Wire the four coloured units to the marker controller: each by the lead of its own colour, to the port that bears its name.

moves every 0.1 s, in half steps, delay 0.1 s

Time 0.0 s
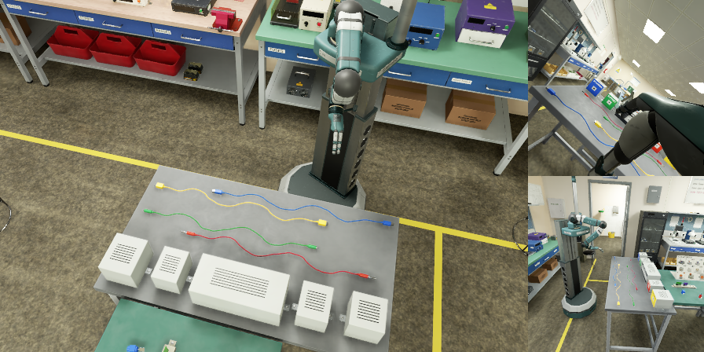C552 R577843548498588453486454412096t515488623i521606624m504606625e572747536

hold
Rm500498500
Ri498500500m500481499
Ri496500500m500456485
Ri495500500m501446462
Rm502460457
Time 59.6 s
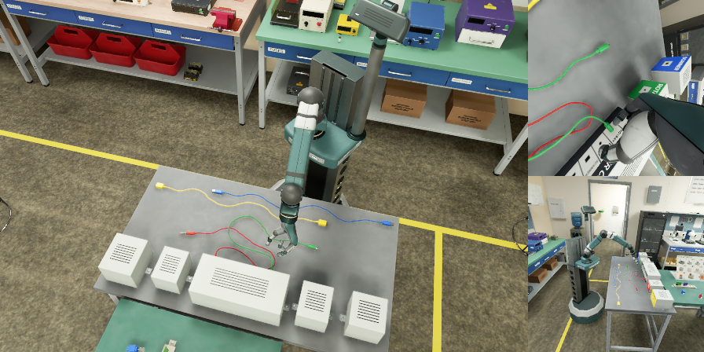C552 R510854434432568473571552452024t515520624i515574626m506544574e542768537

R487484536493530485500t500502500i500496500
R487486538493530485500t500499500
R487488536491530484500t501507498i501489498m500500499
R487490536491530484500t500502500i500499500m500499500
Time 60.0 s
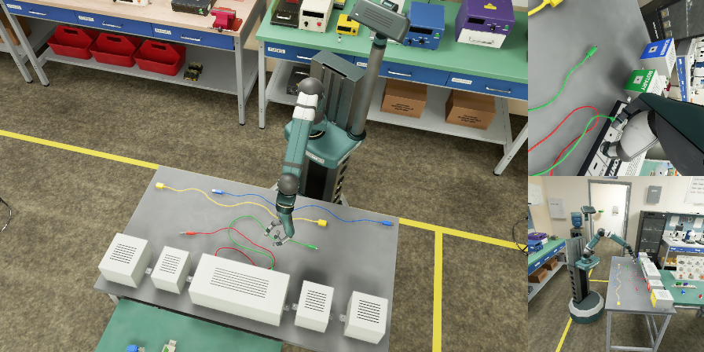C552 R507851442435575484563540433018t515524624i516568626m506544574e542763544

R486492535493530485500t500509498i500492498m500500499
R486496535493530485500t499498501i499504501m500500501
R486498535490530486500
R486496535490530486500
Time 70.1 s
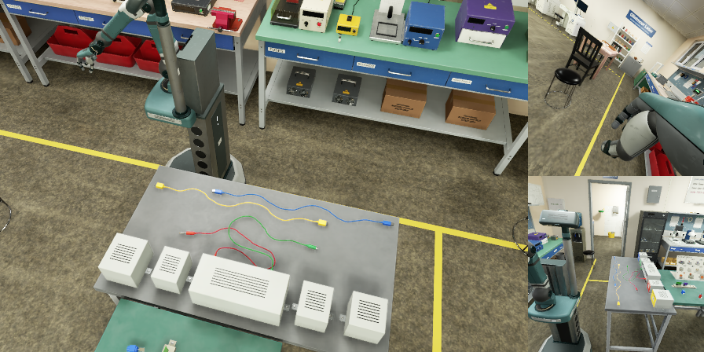C552 R272850681484598493406487531015t515526625i515568625m506544575e378748668

B500500547
B500500552
B500500557
B500500562
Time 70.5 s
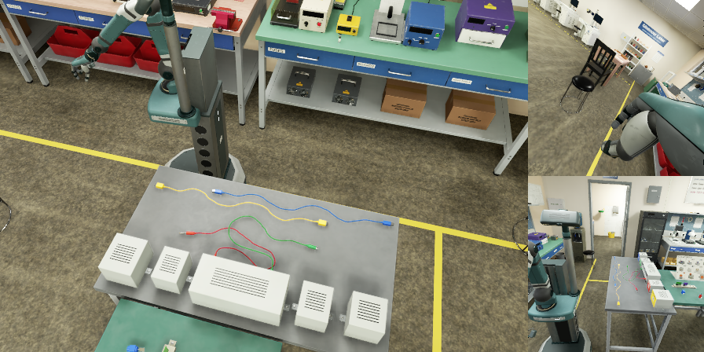C552 R271850663485598490402487517015t515526625i515568625m506544575e377748665

B500500566
B500500570
R499500497 B500500574
B500500577
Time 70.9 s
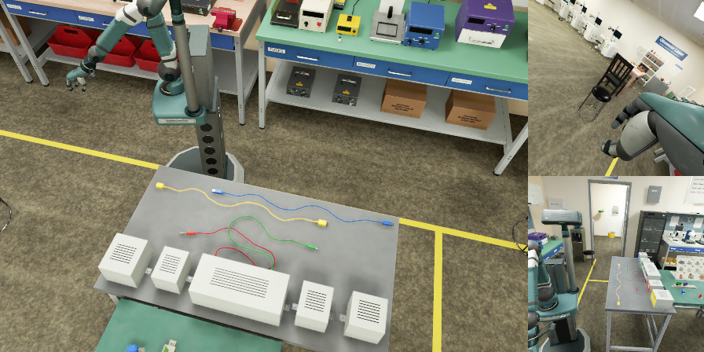C552 R273850638487598488401487497015t515526625i515568625m506544575e377748660

B500500580
B500500582
B500500583
B500500584
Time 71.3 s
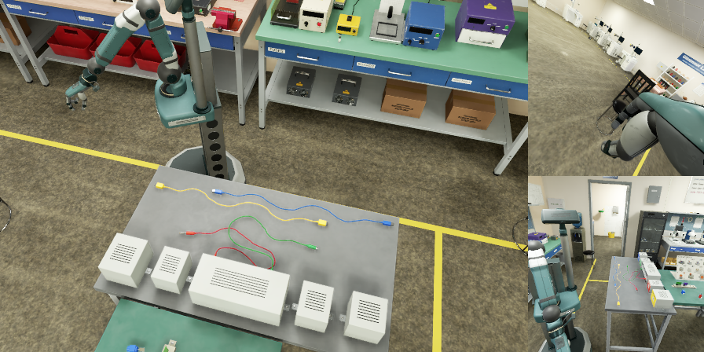C552 R283850608490598485404487474015t515526625i515568625m506544575e378748655

B500500584
B500500585
B500500584
B500500583
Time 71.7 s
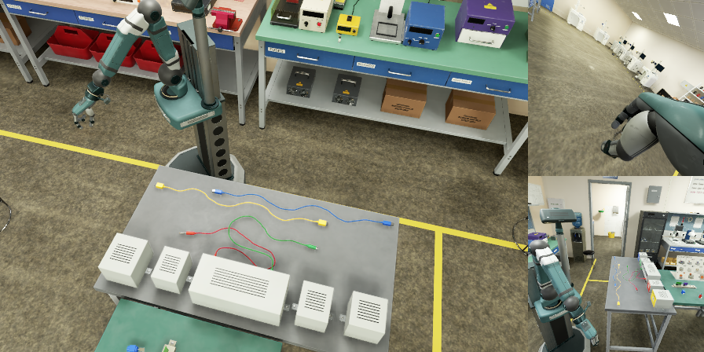C552 R300850580495598483414487450015t515526625i515568625m506544575e381748650

B500500582
B500500581
B500500577
B500500574
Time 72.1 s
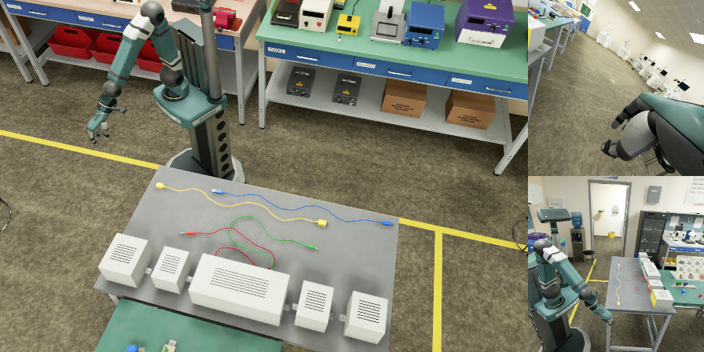C552 R323850558499598482429487431015t515526625i515568625m506544575e384748645

B500500571
B500500568
B500500563
R499500502 B500500558
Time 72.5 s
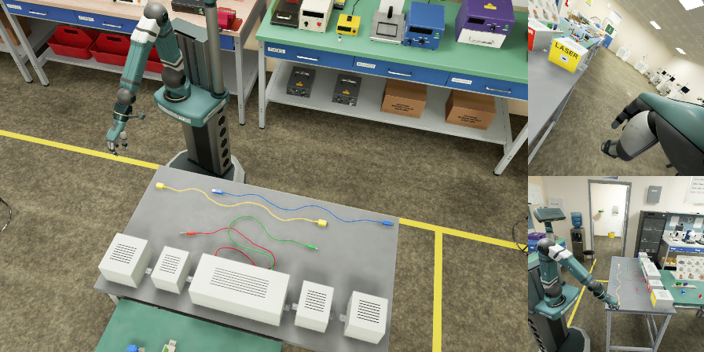C552 R348850544503598482446487417015t515526625i515568625m506544575e388748643

B500500553
B500500547
B500500542
B500500536
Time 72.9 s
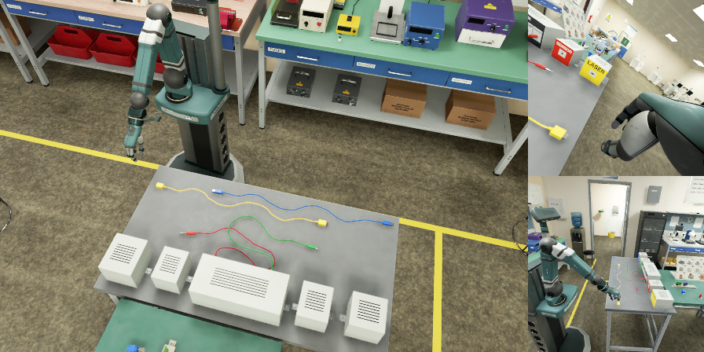C552 R367850538506598483460487409015t515526625i515568625m506544575e392748641

B500500530
B500500523
R498500499 B500500517
B500500511
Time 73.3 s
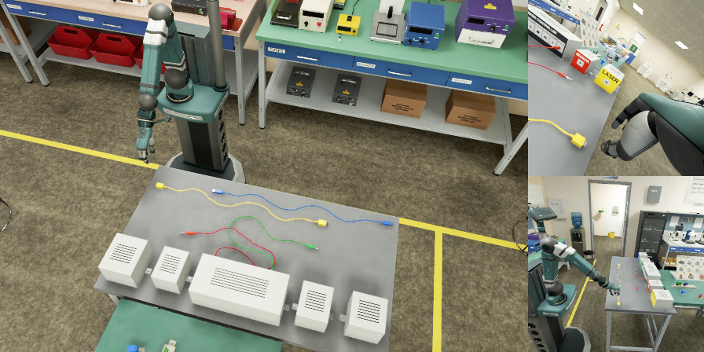C552 R379850535507598484469487406015t515526625i515568625m506544575e394748641

hold
hold
hold
R500538489t500497500i499503500 B500500500
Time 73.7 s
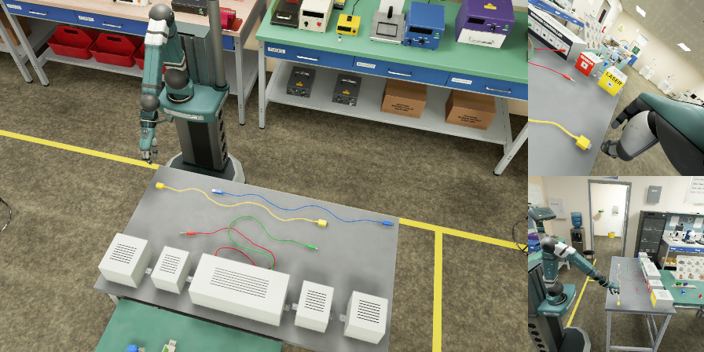C552 R382850535507598484471487405015t515526625i515568625m506544575e394748640

R500578477499498502500
R500596470i500502500
R500586475499498502500
R500552487
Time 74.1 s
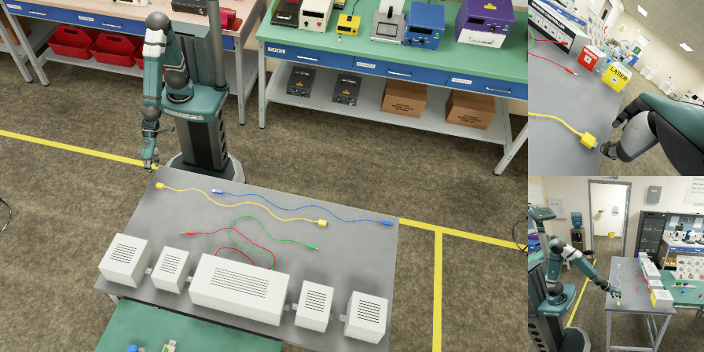C552 R382863531507598484472486405019t515523625i515570625m506544575e392751626

R499518496
hold
hold
R512514485510498497500
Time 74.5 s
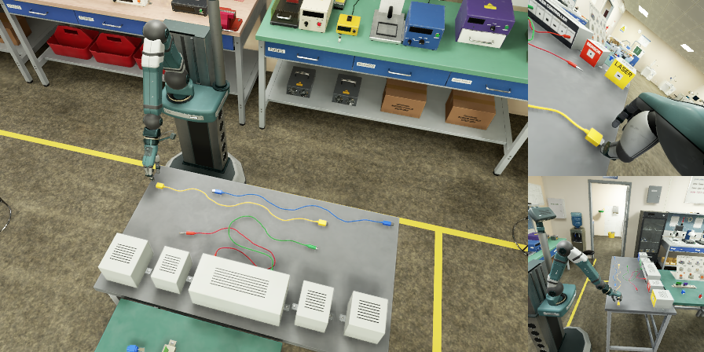C552 R381870529507598484473486405019t515523625i515570625m506544575e391753619

R520530473518496496500
R521534471518494498500
R515530480513496498500
R510524491507498498500
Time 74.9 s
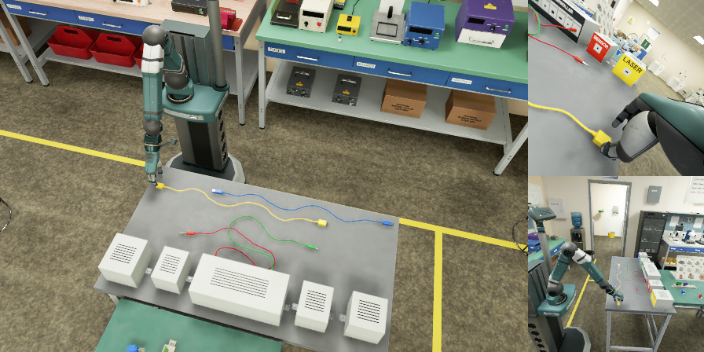C552 R385875525509599494475496403019t515523625i515570625m506544575e391756612

R505522498503500499500
R502522501
R501520503500500500500
R500512500
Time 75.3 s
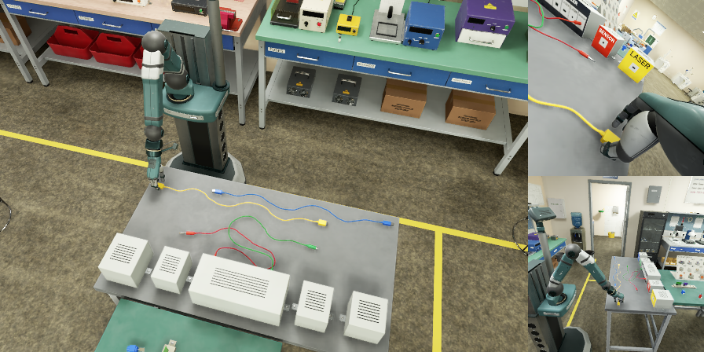C552 R386880524510599497475500403019t515523625i515570625m506544575e390758607

R500504500
hold
hold
Rt501506500i500495500
hold
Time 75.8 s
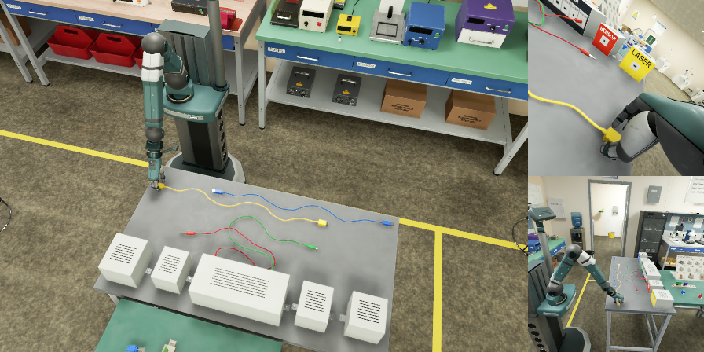C552 R386882524510599497476500403019t515523625i515570625m506544575e390759606

Rt500506500i500495500
Rt500505500i500495500
Rt500505500i500495500
Rt500501500i500498500
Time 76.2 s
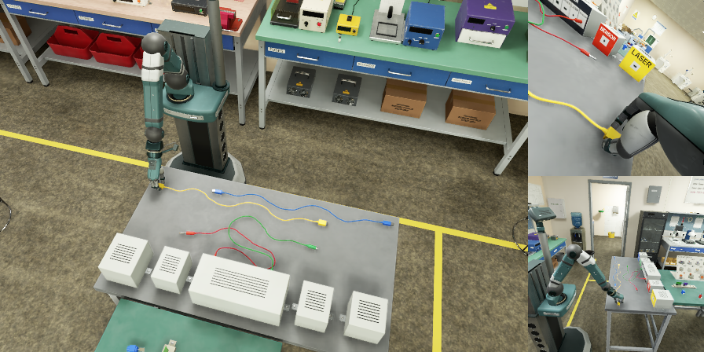C552 R386882524510599497476500403010t515529625i515565626m506544575e390759606

Rt500504498i500495498m500500498
Rt500507498i501493498m500500497
Rm500500497
Rt500508498i501493498m500500497
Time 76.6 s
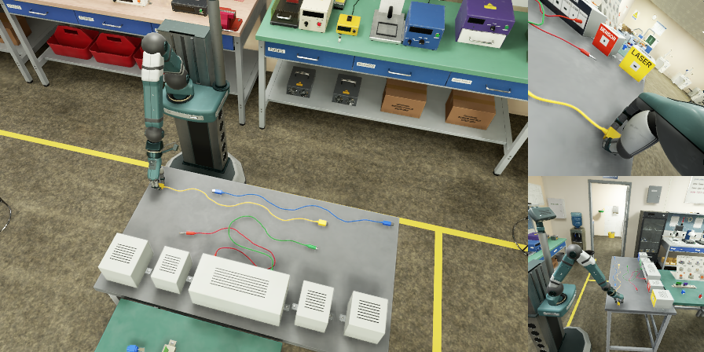C552 R386882524510599497476500403008t515530624i515563625m507544572e390759606

Rm500500497
Rt501507498m500500497
hold
R500500500501498503500m500500497
R501500498501488509500
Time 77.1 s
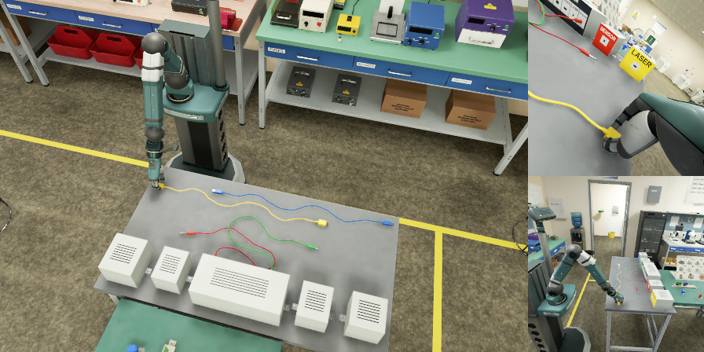C552 R386882524510599497476500403008t515530624i515563625m507544569e390759606

R503500499502476518500m500500497
R504500499503470520500
R504500499501470522500
R504500499501470522500
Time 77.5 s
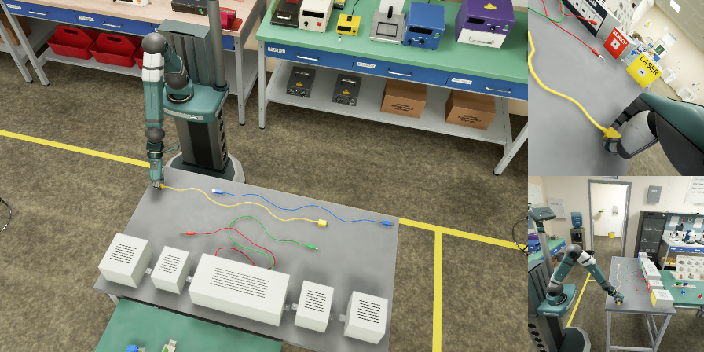C552 R386882524499600500491499400008t515530624i515563625m507544565e391759606

R504502501501470522500
R504502501499470521500
R504502501496470522500
R504502501495472521500
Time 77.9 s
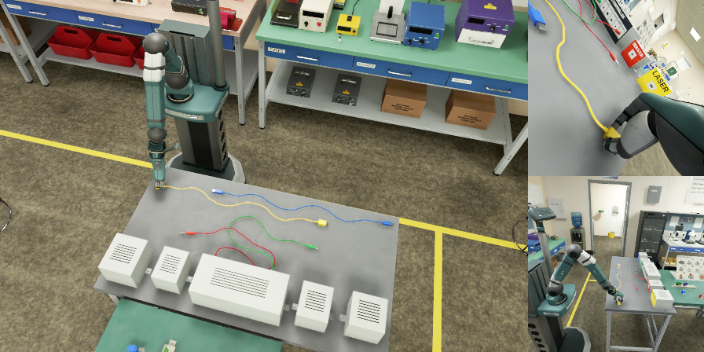C552 R386882524483599497513500401008t516531624i515563625m507544565e392759606

R504502501495472521500
R504502501492472523500
R503502503492472523500
R503504503490474524500
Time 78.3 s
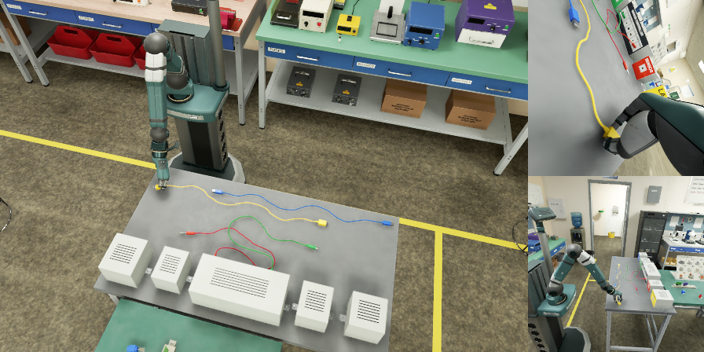C552 R386882524469594487535499406008t516531624i515563625m507544565e393759606

R503504503488474523500
R502504505488476523500
R502504505486476523500
R501504503483478524500
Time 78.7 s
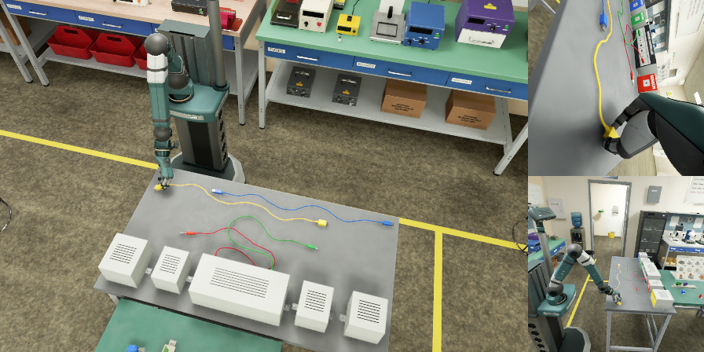C552 R387882524457586472552499415008t516531624i515563625m507544565e393759605

R501506503483480524500
R501506504481480525500
R501506504481482525500
R501506504479484524500
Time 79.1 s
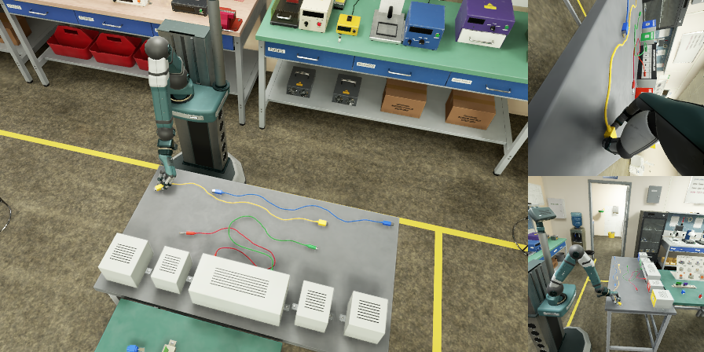C552 R387883524448572454565499424008t516531624i515563625m507544565e394761602

R501506503479486522500
R501506503486492514500t499507498i501492498m500501499
hold
hold
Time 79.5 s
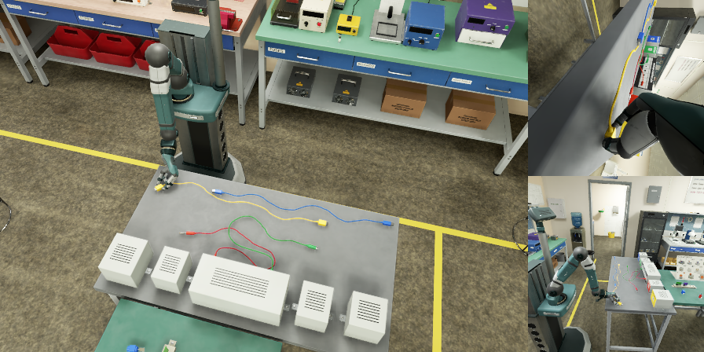C552 R387883524443556440573500431008t515531624i515563625m507544565e394765596

R500500500500500500500
Rt500509498i501490497
Rt501515496i503484495m500500501
Rt502519494i504480493m499500500
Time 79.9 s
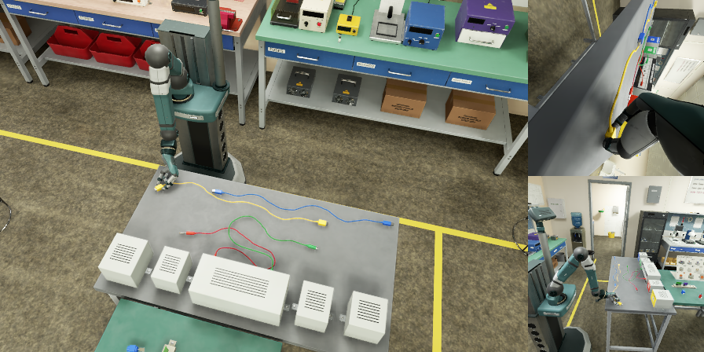C552 R387883524443556440573500431008t515531624i515563625m507545564e394765596

Rt501519494m500500499
Ri503480493
Rt502519494
Rm500500499
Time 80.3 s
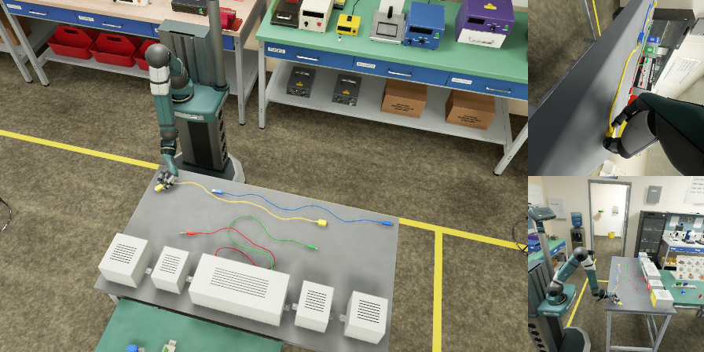C552 R387883524443556440573500431007t514532624i517563625m507545564e394765596

R500498500
R499476496
R498452489
R496440488
